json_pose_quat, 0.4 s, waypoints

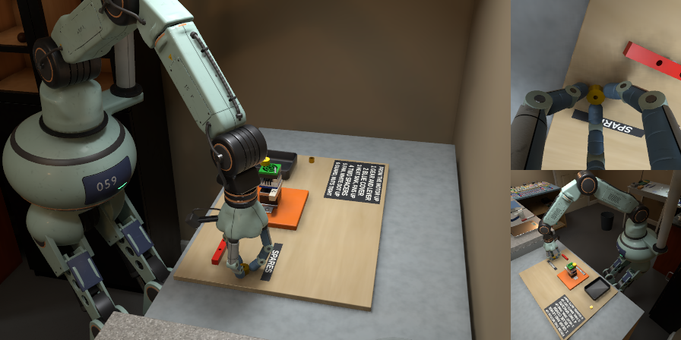R 552 -70 29, 0 0 -100, -28 96 0, 20, tips 0 -19 148, 16 9 147, -15 8 147. Base. Camera 1110 -698 717, -56 67 -49, 78 63 -3
{"arm": {"position": [0.552, -0.070, 0.029], "rotation": [0.001, 0.140, -0.990, 0.001], "gripper": 0.020, "thumb": [0.000, -0.019, 0.148], "index": [0.016, 0.009, 0.147], "middle": [-0.015, 0.008, 0.147]}, "base": [0.000, 0.000, 0.000]}

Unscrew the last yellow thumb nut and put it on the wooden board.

{"arm": {"position": [0.550, -0.065, 0.065], "rotation": [0.001, 0.054, -0.999, 0.001], "gripper": 0.028, "thumb": [0.000, -0.022, 0.147], "index": [0.020, 0.011, 0.147], "middle": [-0.018, 0.010, 0.147]}}
